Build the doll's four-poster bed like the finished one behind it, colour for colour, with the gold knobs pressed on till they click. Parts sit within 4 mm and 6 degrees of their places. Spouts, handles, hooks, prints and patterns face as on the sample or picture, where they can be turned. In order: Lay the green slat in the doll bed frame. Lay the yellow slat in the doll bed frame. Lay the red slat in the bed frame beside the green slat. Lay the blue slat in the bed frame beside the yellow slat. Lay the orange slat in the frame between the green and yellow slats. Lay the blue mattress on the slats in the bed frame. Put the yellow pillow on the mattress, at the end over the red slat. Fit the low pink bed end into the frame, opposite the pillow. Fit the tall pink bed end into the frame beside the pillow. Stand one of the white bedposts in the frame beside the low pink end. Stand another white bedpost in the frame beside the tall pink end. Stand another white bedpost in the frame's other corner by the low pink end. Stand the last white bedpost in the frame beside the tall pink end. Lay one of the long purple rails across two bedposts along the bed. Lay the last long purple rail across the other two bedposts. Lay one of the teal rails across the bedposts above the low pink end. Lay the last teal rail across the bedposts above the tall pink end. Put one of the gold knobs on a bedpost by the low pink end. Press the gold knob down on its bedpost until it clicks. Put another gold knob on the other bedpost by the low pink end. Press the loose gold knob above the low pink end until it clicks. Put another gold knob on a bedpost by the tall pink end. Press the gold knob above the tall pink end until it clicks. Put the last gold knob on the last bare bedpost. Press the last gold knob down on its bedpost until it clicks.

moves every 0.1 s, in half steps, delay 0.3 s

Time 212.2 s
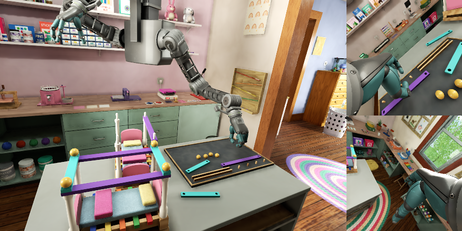C520 R382499463500600501445501417096t515488623i521606624m504606625r487607622e338459554 L578606442503600491474509596015t517474606i517432607m506456574r490460566e539556553

L522536503500490500500
L508526502
L500514500
L498506500
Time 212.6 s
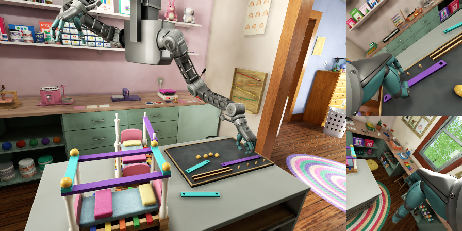C520 R382499463500600501445501417096t515488623i521606624m504606625r487607622e338459554 L590616445504599491458510590015t517474606i517432607m506456574r490460566e536558550

hold
hold
hold
L500508500498500500500
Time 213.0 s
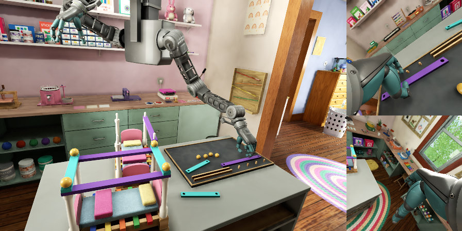C520 R382499463500600501445501417096t515488623i521606624m504606625r487607622e338459554 L590619445504599490457510590015t517474606i517432607m506456574r490460566e535559549

L500516498
L499520498
L500518498
L500518500
L500520500
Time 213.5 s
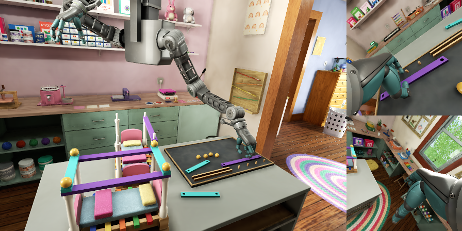C520 R382499463500600501445501417096t515488623i521606624m504606625r487607622e338459554 L590621445504599490458511590015t517474606i517432607m506456574r490460566e535559549

L500518500
L500516500
L497508503
L496502507
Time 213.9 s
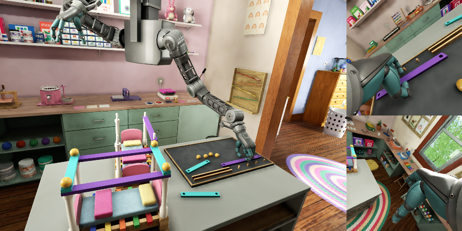C520 R382499463500600501445501417096t515488623i521606624m504606625r487607622e338459554 L590625444504599490457511590015t517474606i517432607m506456574r490460566e535559547

L498504510508500502500
L499504506513500505500
L500500500509500504500
L500500500
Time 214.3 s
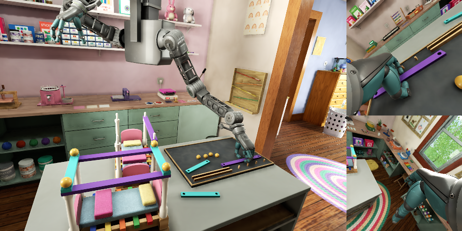C520 R382499463500600501445501417096t515488623i521606624m504606625r487607622e338459554 L590627445505599490457511590015t517474606i517432607m506456574r490460566e534560548

hold
hold
hold
Lt500497500i500502500m500500499r500500499
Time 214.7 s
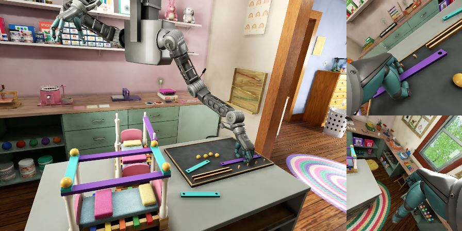C520 R382499463500600501445501417096t515488623i521606624m504606625r487607622e338459554 L589628446502600496457504590015t517474606i517432607m506456574r490460566e535559546

L500502500t500495500i500504500m499500500r500500501
Lm500500501
Lt500497500i500504500m500500501r500500501
Li500504500
Lt500498500i501505500
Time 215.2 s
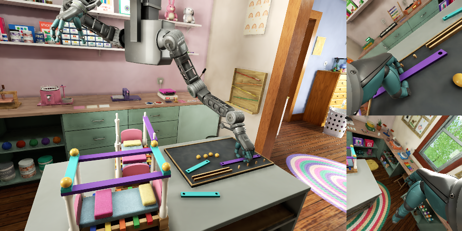C520 R382499463500600501445501417096t515488623i521606624m504606625r487607622e338459554 L589628446502600496457505590012t518472606i517434607m506456574r490460565e535559546

L500500500t500501500i500501500
Lt500499498i500502498m500500497r500500498
Lt500497498i500503498r500500497
Lt501495498i501505498m500500497r500500497
Lm500500497r500500497
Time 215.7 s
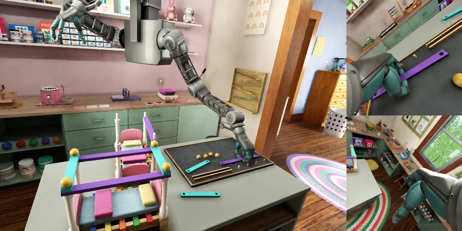C520 R382499463500600501445501417096t515488623i521606624m504606625r487607622e338459554 L589628446502600496457505590008t517470606i518437608m506457574r490460566e535559546

Lm500500497r500500497
Lt500496499m500500497r500500497
Lm500500497r500500497
L500496500
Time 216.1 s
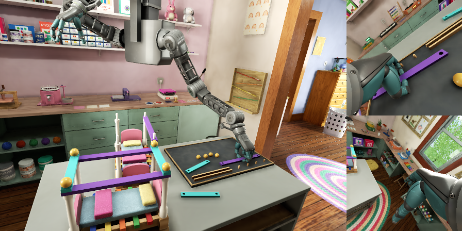C520 R382499463500600501445501417096t515488623i521606624m504606625r487607622e338459554 L589628446502600496457505590007t518469606i518438607m506456570r490460562e535559546

L500480500m500500497r500499497
L496462499500502500500
L484442496500506500500m500500497
L469428493502510500500m500499498r500499499
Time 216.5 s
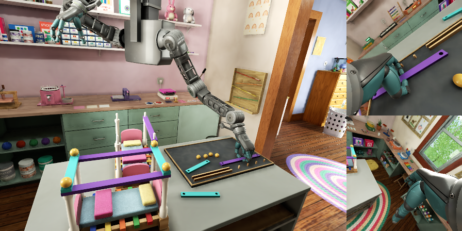C520 R382499463500600501445501417096t515488623i521606624m504606625r487607622e338459554 L589627446502600496457504590007t518469606i518438608m506456567r490460559e535559546

L447424488502518500500
L428428481500524500500
L414440480500528500500t500496498m500499499r500499499
L407448478501532502500
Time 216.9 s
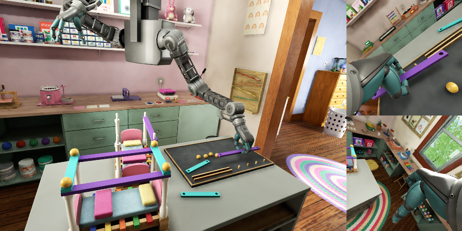C520 R382499463500600501445501417096t515488623i521606624m504606625r487607622e338459554 L584613445502600496463504593007t518469606i518438608m506456563r490458557e537558550

L405452476501534502500
L406452474502534500500
L405454476502532500500
L403454475500532502500
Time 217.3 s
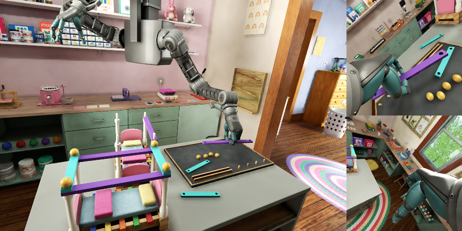C520 R382499463500600501445501417096t515488623i521606624m504606625r487607622e338459554 L566600440501600496484504599008t518469606i518438608m506455562r490457556e539556553

L403454475500534502500
L403456475502534500500
L404458473502534500500
L404458473500534502500
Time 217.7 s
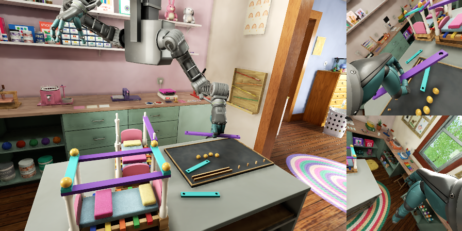C520 R382499463500600501445501417096t515488623i521606624m504606625r487607622e338459554 L544590434500600497509503600008t518469606i518438608m506455562r490457556e542555550

L403458475500534502500e505498446
L403460475500534502500
L402462473500534502500
L402462473500534500500
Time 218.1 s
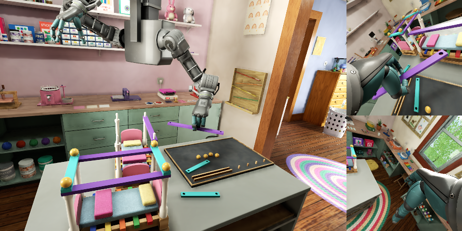C520 R382499463500600501445501417096t515488623i521606624m504606625r487607622e338459554 L523581429500600497534503594008t518469606i518438608m506455562r490457556e545553540

L401462475500534500500
L401464475501534502500
L402466473501534502500
L402466473500534502500
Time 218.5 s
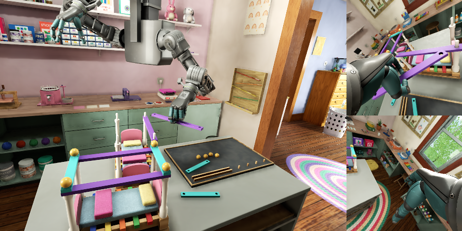C520 R382499463500600501445501417096t515488623i521606624m504606625r487607622e338459554 L501572423499600497557503582008t518469606i518438608m506455562r490457556e545551526

L400468472500534502500
L400468472500534502500
L400470472498534501500
L399476474500534502500
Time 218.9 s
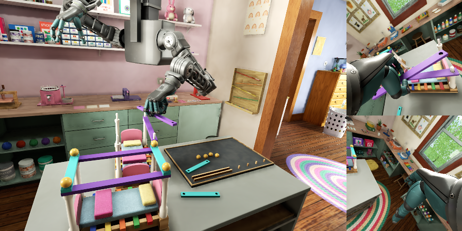C520 R382499463500600501445501417096t515488623i521606624m504606625r487607622e338459554 L479565417498600498576503564008t518469606i518438608m506455562r490457556e543546508

L407490476500532502500
L419504477498528501500
L442526484500520502500
L463542489500512502500
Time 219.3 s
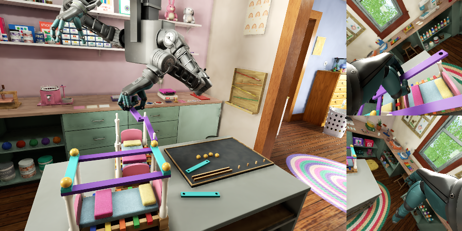C520 R382499463500600501445500417096t515488623i521606624m504606625r487607622e338459554 L457559411497600499590503543008t518469606i518438608m506455562r490457556e532542490

L484540496500506500500
L496530499
L500516500
hold
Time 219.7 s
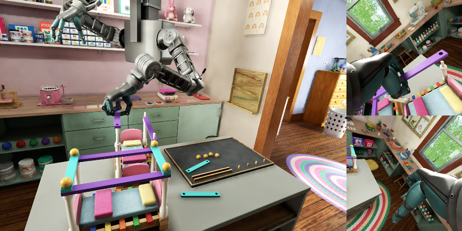C520 R382499463500600501445501417096t515488623i521606624m504606625r487607622e338459554 L446565408496600499595504530008t518469606i518438608m506455562r490457556e521542483

L500500500
hold
hold
L500502500
L500506500498498501500
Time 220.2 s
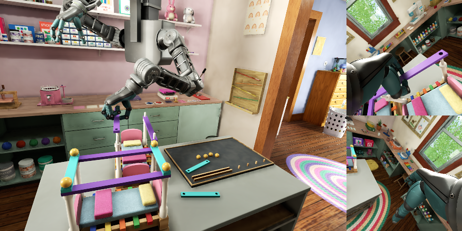C520 R382499463500600501445501417096t515488623i521606624m504606625r487607622e338459554 L446568408496600499595504530008t518469606i518438608m506455562r490457556e521543484

L500508500
L500510500498498501500
L500510498
L500508500
L500506500
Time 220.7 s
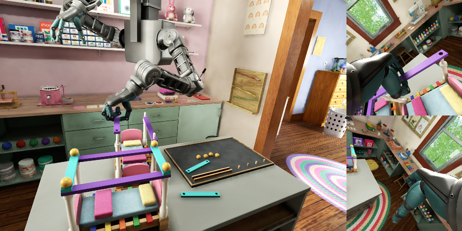C520 R382499463500600501445501417096t515488623i521606624m504606625r487607622e338459554 L446570407496600497595505531008t518469606i518438608m506455562r490457556e521543485

L500506500
L500506500
L500504502
hold
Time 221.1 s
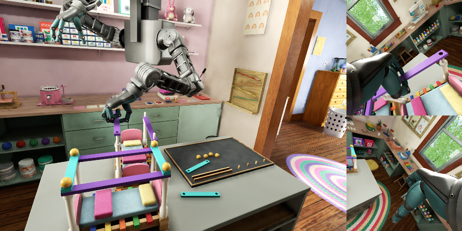C520 R382499463500600501445501417096t515488623i521606624m504606625r487607622e338459554 L446572407495600497595505531008t518469606i518438608m506455562r490457556e521544486

L500504500502500500500
L500504500504500501500
L500504500
hold
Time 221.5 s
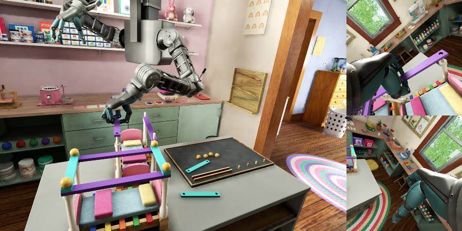C520 R382499463500600501445501417096t515488623i521606624m504606625r487607622e338459554 L446572408495600497595505531008t518469606i518438608m506455562r490457556e521544486

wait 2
L500502500
L500506500
L500508500
L500510500
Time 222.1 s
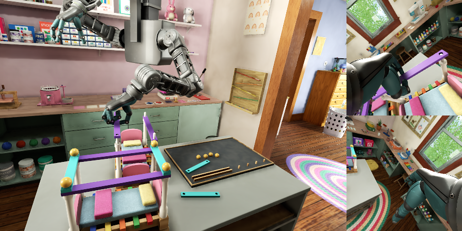C520 R382499463500600501445501417096t515488623i521606624m504606625r487607622e338459554 L446573408495600499595505531008t518469606i518438608m506455562r490457556e521545486

L500510500
L500508500
L500508500501502502500
L502510500
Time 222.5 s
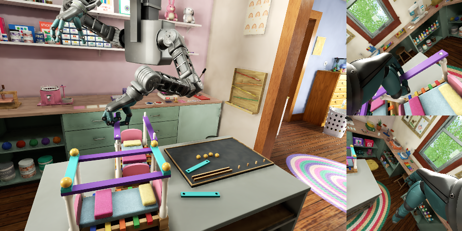C520 R382499463500600501445501417096t515488623i521606624m504606625r487607622e338459554 L446575408495600499595505531008t518469606i518438608m506455562r490457556e521545486

L502510500500500500500
L500510500
L498510500
L500508500
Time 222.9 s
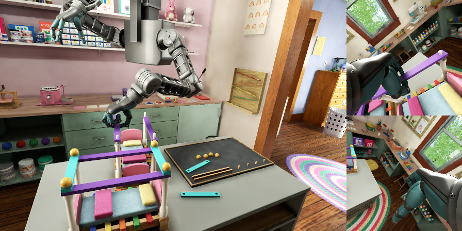C520 R382499463500600501445501417096t515488623i521606624m504606625r487607622e338459554 L446577408494600499595506530008t518469606i518438608m506455562r490457556e520545486

L500506500
hold
hold
hold
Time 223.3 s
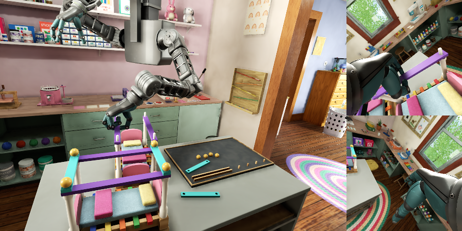C520 R382499463500600501445501417096t515488623i521606624m504606625r487607622e338459554 L446579408495600499595506531008t518469606i518438608m506455562r490457556e520546487

Lt500498499i500503499
L500498500t501500500i500501500
Lt500502500i500498500
L500494500t500505500i500496500
L500480500t499508500i499493500m500501503r500501502
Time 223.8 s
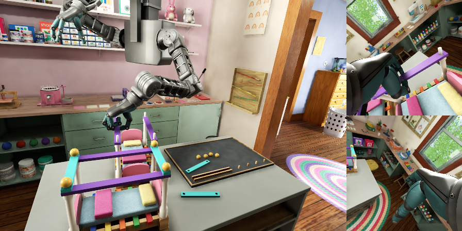C520 R382499463500600501445501417096t515488623i521606624m504606625r487607622e338459554 L446579408494600499595506531008t518469606i518438608m506455562r490457556e520546487

L502460500t499504500i499496500m500501505r500501505e499494496
L504438501500498500500i499497500m500500506r500501505
L507424506500494500500m500500506r500501506
L520426511500488500500m500500506r500501505
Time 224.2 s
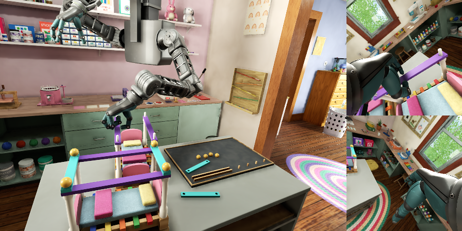C520 R382499463500600501445501417096t515488623i521606624m504606625r487607622e338459554 L446577408494600499595506531015t518474606i518433608m506455563r490457556e520546487

L531440518502480499500m500501505r500501504
L541468526502470499500
L551496535502462499500r500500501
L567526547502452499500r500500501e559524573
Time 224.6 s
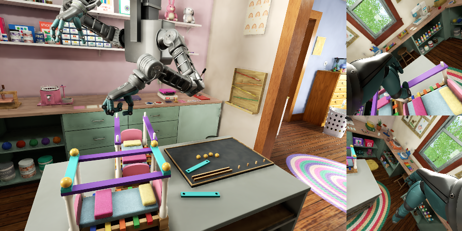C520 R382499463500600501445501417096t515488623i521606624m504606625r487607622e338459554 L448562409494600498593506535017t517475606i517431608m506456571r490459563e523543485

L578542551502444499500e556532595
L584552553502438499500e547534608
L589554548500436498500e532534610
L593558540500436498500
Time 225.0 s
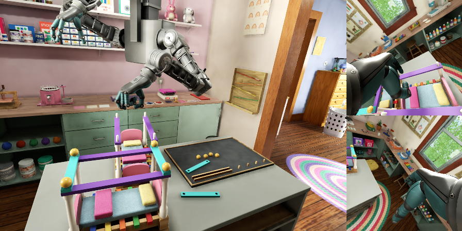C520 R382499463500600501445501417096t515488623i521606624m504606625r487607622e338459554 L460560416496600499580504560017t517475606i517430608m506456574r490459566e534545496

L595562531500434498500
L596566519500434498500
L596570510500436498500
L598574501501436496500
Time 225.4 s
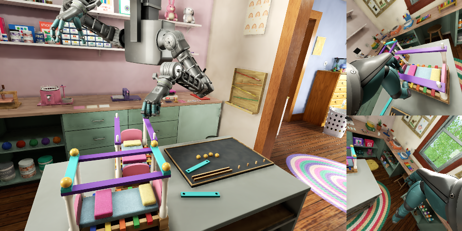C520 R382499463500600501445501417096t515488623i521606624m504606625r487607622e338459554 L479572427497600498543503590017t517475606i517430608m506456574r490460566e542552520

L598576492501436496500
L598578486500436498500
L597580482500438498500
L591580480499442498500
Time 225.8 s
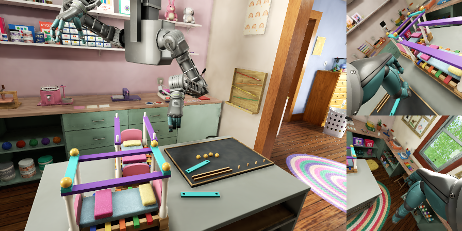C520 R382499463500600501445501417096t515488623i521606624m504606625r487607622e338459554 L501587430499600497495503600017t517475606i517430608m506456574r490460566e538558537

L580576482499448498500
L559572487498462500500
L538564488498476500500e481508483
L516550493500488498500
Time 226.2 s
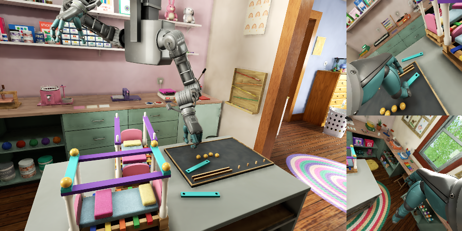C520 R382499463500600501445501417096t515488623i521606624m504606625r487607622e338459554 L523603427501600497451503587017t517475606i517430608m506456574r490460566e528563540

L503532497
L498518500
hold
hold
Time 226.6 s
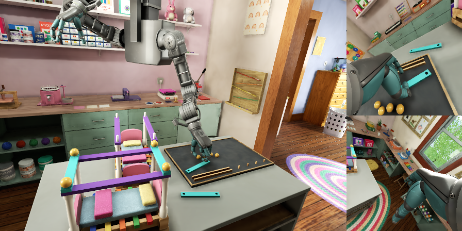C520 R382499463500600501445501417096t515488623i521606624m504606625r487607622e338459554 L532617425502600497434504575017t517475606i517430608m506456574r490460566e523565537

hold
hold
L500510500
L500522500501500502500
L500528502
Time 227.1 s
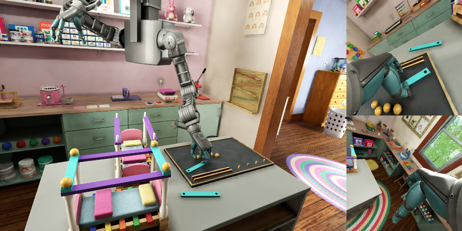C520 R382499463500600501445501417096t515488623i521606624m504606625r487607622e338459554 L532619425502600497434504575017t517475606i517430608m506456574r490460566e523566536

L500526500
L500526500
L500522500
L500514502
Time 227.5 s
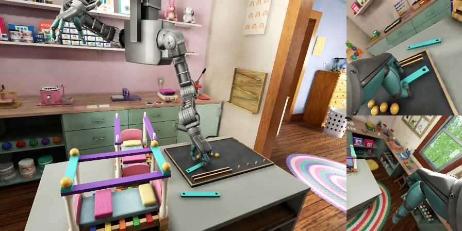C520 R382499463500600501445501417096t515488623i521606624m504606625r487607622e338459554 L532623425501600498434503575017t517475606i517430608m506456574r490460566e522566536

hold
hold
hold
Lt500498500i500502499
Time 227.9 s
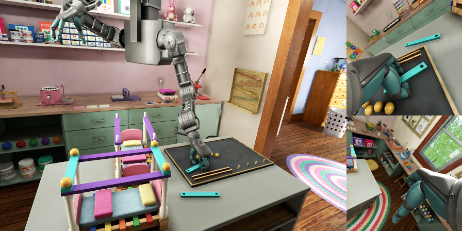C520 R382499463500600501445501417096t515488623i521606624m504606625r487607622e338459554 L532627425501600498434503575017t517475606i517430608m506456574r490460566e521566536

Lt500496499i501505498m500500498r500500498
Lt500499500i500502500m500500501r500501500
Lt500497499i500503499m500500499r500500499
Lt500497501i500504501m500500501r500500501
hold
Lt500497501i500504501m500500501
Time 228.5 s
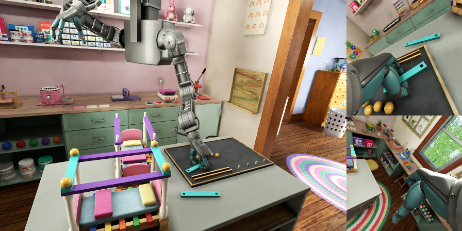C520 R382499463500600501445501417096t515488623i521606624m504606625r487607622e338459554 L532627425501600498434503575013t517473606i517434607m506457574r490460565e521566536

Lt500497500i500505500
Lt500500499i500502499
Lt501498498i501504498m500500497r500500497
Li501503497
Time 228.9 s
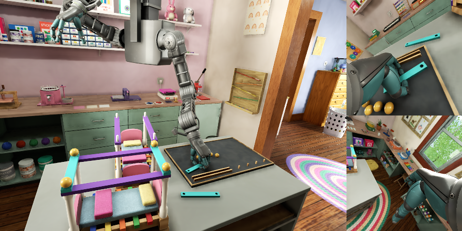C520 R382499463500600501445501417096t515488623i521606624m504606625r487607622e338459554 L532627425501600498434503575008t517470607i518437608m506457574r490460566e521566536

Lt501495498i501505498m500500497r500500497
Lm500500497r500500497
Lm500500497
Lm500500497r500500497
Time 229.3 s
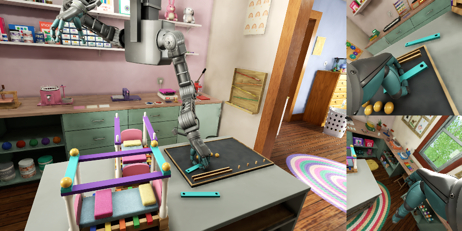C520 R382499463500600501445501417096t515488623i521606624m504606625r487607622e338459554 L532627425501600498434503575007t518469606i518438607m506457571r490460563e521566536

L500490498m500500497r500500497
L500474500
L500452500m500500497r500499498
L500436500
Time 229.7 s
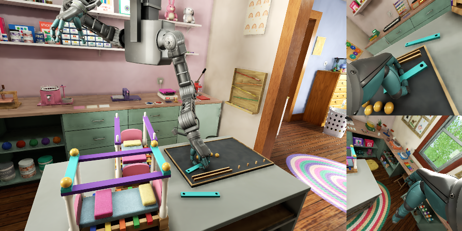C520 R382499463500600501445501417096t515488623i521606624m504606625r487607622e338459554 L532627425501600498434503575007t518469606i518438608m506457568r490460560e521566536

L500418498e520492501
L500406498m500499498r500499499
L499400498500502500500
L493398496
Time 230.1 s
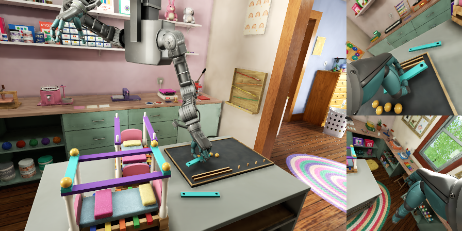C520 R382499463500600501445501417096t515488623i521606624m504606625r487607622e338459554 L532616425501600498434503575007t518469606i518438608m506457564r490459557e522566537

L482400490500504500500m500499500r500499499
L470406481500506500500e510490457
L455414473500508500500
L440426465500510500500
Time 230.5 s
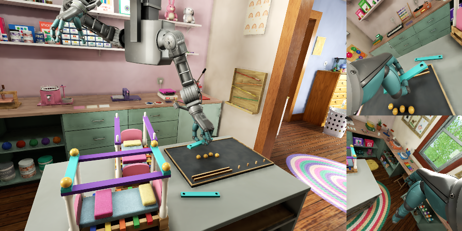C520 R382499463500600501445501417096t515488623i521606624m504606625r487607622e338459554 L531594424501600497435503576007t518469606i518438608m506456563r490458557e526564535

L428440458500512500500
L423452453500514500500
L419460452500516500500
L415468451500516500500
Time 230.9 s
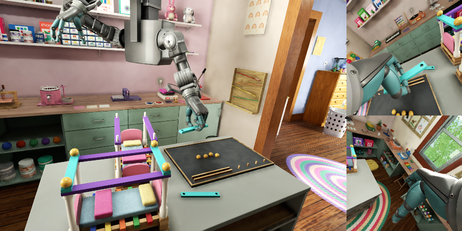C520 R382499463500600501445501417096t515488623i521606624m504606625r487607622e338459554 L520576418501600497440503580008t518469606i518438608m506455563r490457556e527562524

L413472449500516500500e470482433
L413476449500516500500
L413478449500516500500
L411484448500518502500
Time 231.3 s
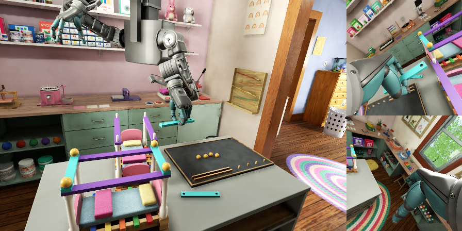C520 R382499463500600501445501417096t515488623i521606624m504606625r487607622e338459554 L502568407501600497450504587008t518469606i518438608m506455563r490457556e521560509

L415492449500516502500
L420498455498514501500
L433506462498514500500
L451518472500510500500
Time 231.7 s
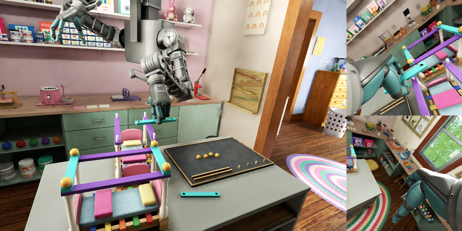C520 R382499463500600501445500417096t515488623i521606624m504606625r487607622e338459554 L483563395501600497461503592008t518469606i518438608m506455563r490457556e512555495

L471524483500506502500
L487524493
L496520499
hold
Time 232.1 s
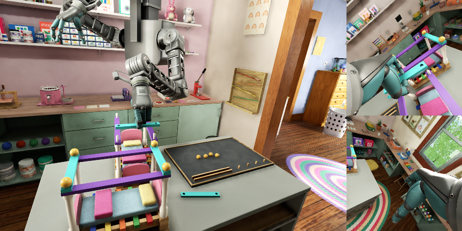C520 R382499463500600501445500417096t515488623i521606624m504606625r487607622e338459554 L470566388501600497469503595008t518469606i518438608m506455563r490457556e503552488

L500502500
hold
hold
hold
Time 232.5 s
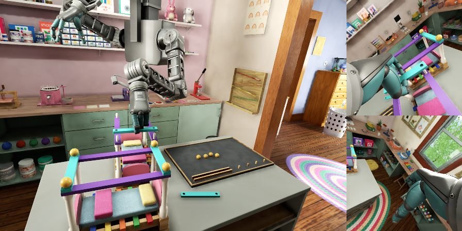C520 R382499463500600501445501417096t515488623i521606624m504606625r487607622e338459554 L469569387500600496470504595008t518469606i518438608m506455563r490457556e502553489

L500502500
L502506500499502498500
L501510502
L501510502500504498500
L501510502
L502508500
L500506500
